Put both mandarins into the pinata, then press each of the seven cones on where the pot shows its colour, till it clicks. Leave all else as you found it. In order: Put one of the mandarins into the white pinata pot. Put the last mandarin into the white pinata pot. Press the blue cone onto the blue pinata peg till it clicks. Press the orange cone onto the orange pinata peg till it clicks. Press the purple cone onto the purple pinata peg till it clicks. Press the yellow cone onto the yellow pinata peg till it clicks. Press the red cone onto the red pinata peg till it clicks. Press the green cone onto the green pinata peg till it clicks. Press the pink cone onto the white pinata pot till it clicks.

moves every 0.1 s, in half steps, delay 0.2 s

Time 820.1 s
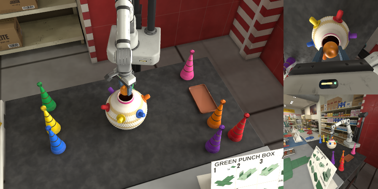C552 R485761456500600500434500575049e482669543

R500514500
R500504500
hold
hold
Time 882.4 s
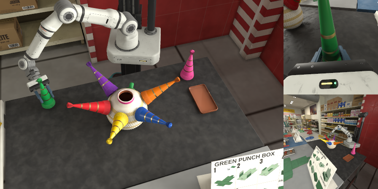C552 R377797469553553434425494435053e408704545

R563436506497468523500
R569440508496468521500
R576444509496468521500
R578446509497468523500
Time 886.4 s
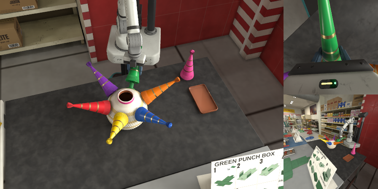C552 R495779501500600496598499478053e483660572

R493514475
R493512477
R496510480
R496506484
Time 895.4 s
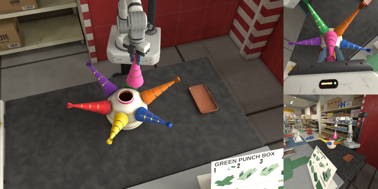C552 R495722466498600501584502446027e485663559

R468526468
R486518488500500498500
R498506496
hold
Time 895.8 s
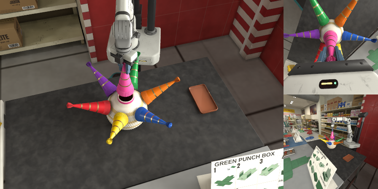C552 R485725455500600500583500445027e482666549

hold
hold
hold
R502514500
R502530498498500500500
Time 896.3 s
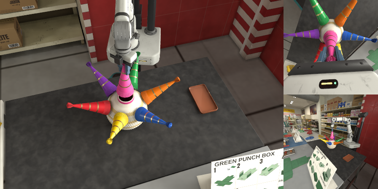C552 R485725455500600500583500445027e482666548

R502532498
R500524500
R500522500
R500522500
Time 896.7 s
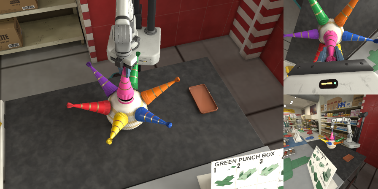C552 R485730455500600499583500445027e482666548

R500520500
R500518500
R500518500
R500524498
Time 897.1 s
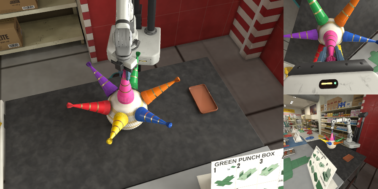C552 R485735455500600499583500445027e482666548

hold
hold
R500510500
R500500502
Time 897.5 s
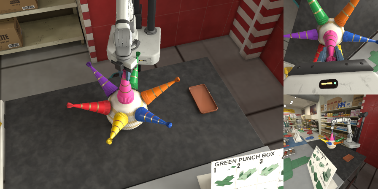C552 R485735455500600499583499445027e482666548

R500498502
hold
hold
R502498502502500500520
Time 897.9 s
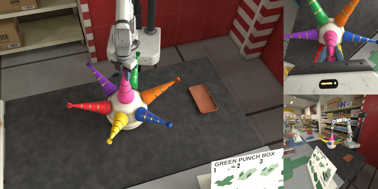C552 R485735455500600499583499445027e482666548

R502500502
hold
hold
hold
hold
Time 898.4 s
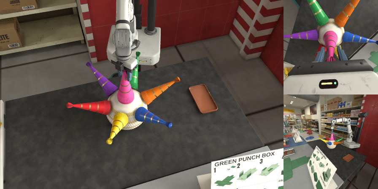C552 R485735455500600500583499445047e482666548

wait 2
R500472502500500500520
R500442502
R498418502
R498408502
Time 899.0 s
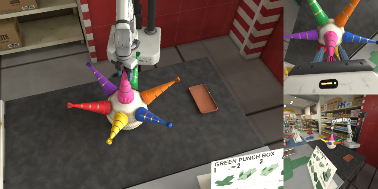C552 R485733455500600500583500445047e482666548

R500408502
R500414502
R500434500
R500456500
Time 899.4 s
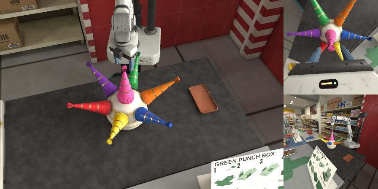C552 R485712455500600499583499445067e482667548

R500480500
R500494500
hold
hold
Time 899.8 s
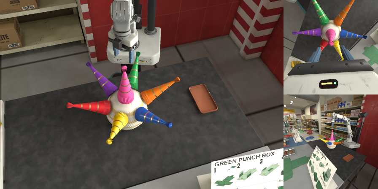C552 R485704455500600500583500445067e482667546

hold
hold
hold
hold
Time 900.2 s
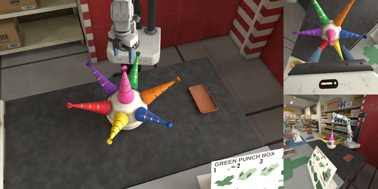C552 R485704455500600500583500445067e482667546

hold
hold
hold
hold
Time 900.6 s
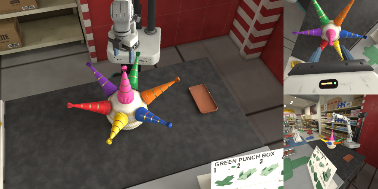C552 R485704455500600500583500445067e482667546

done
